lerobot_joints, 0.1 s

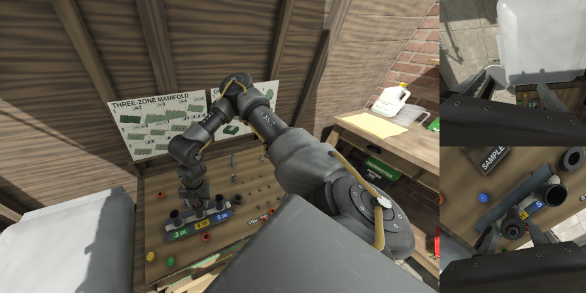R joints 101 26 -121 127 -63 -7 -128, 407 -191 133, 0 0 -100, -71 -71 -1, 57. L joints 141 46 -132 121 -71 27 -150, 441 352 346, 0 0 -100, 80 -60 0, 110. Torso joints 817. Base. Camera 115 -56 693, 58 -51 -64, -66 -75 0
{"right_j1.pos": 101.5, "right_j2.pos": 25.5, "right_j3.pos": -120.7, "right_j4.pos": 126.5, "right_j5.pos": -62.9, "right_j6.pos": -6.6, "right_j7.pos": -128.4, "right_grip.pos": 52, "left_j1.pos": 140.8, "left_j2.pos": 45.9, "left_j3.pos": -132.1, "left_j4.pos": 120.6, "left_j5.pos": -71.1, "left_j6.pos": 27.2, "left_j7.pos": -150.4, "left_grip.pos": 100, "t1.pos": 816.7, "forward.pos": 0.0, "left.pos": 0.0, "turn_left.pos": 0.0}

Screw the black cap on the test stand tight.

{"right_j1.pos": 101.4, "right_j2.pos": 25.5, "right_j3.pos": -120.7, "right_j4.pos": 126.5, "right_j5.pos": -62.9, "right_j6.pos": -6.5, "right_j7.pos": -128.4, "right_grip.pos": 39, "left_j1.pos": 140.7, "left_j2.pos": 45.9, "left_j3.pos": -132.1, "left_j4.pos": 120.6, "left_j5.pos": -71.1, "left_j6.pos": 27.2, "left_j7.pos": -150.4, "left_grip.pos": 100, "t1.pos": 816.7, "forward.pos": 0.0, "left.pos": 0.0, "turn_left.pos": 0.0}
